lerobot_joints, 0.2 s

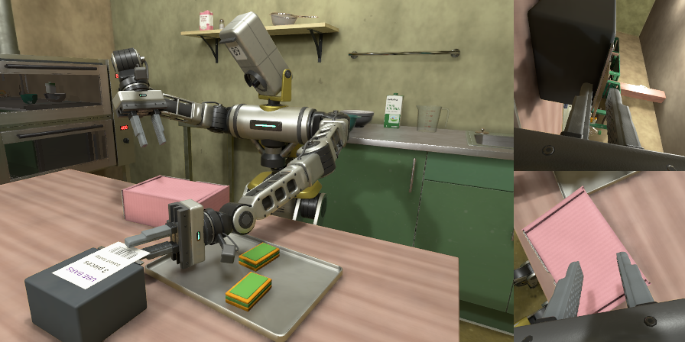R joints 108 33 -82 73 -67 84 -25, 546 -108 1050, 18 47 -87, 93 -36 0, 37. L joints 83 7 -109 30 -90 -16 103, 796 61 924, 90 -44 0, 0 0 100, 16. Torso joints 288. Base. Camera 1175 454 1201, -88 -40 -27, -42 91 1
{"right_j1.pos": 108.0, "right_j2.pos": 33.4, "right_j3.pos": -82.3, "right_j4.pos": 72.6, "right_j5.pos": -67.2, "right_j6.pos": 83.9, "right_j7.pos": -25.0, "right_grip.pos": 34, "left_j1.pos": 82.9, "left_j2.pos": 7.2, "left_j3.pos": -108.8, "left_j4.pos": 30.2, "left_j5.pos": -90.5, "left_j6.pos": -16.4, "left_j7.pos": 103.4, "left_grip.pos": 15, "t1.pos": 288.0, "forward.pos": 0.0, "left.pos": 0.0, "turn_left.pos": 0.0}

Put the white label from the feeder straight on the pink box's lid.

{"right_j1.pos": 108.0, "right_j2.pos": 33.5, "right_j3.pos": -82.3, "right_j4.pos": 72.6, "right_j5.pos": -67.2, "right_j6.pos": 83.9, "right_j7.pos": -25.0, "right_grip.pos": 34, "left_j1.pos": 83.2, "left_j2.pos": 7.4, "left_j3.pos": -108.8, "left_j4.pos": 30.5, "left_j5.pos": -90.3, "left_j6.pos": -15.8, "left_j7.pos": 103.5, "left_grip.pos": 12, "t1.pos": 288.0, "forward.pos": 0.0, "left.pos": 0.0, "turn_left.pos": 0.0}
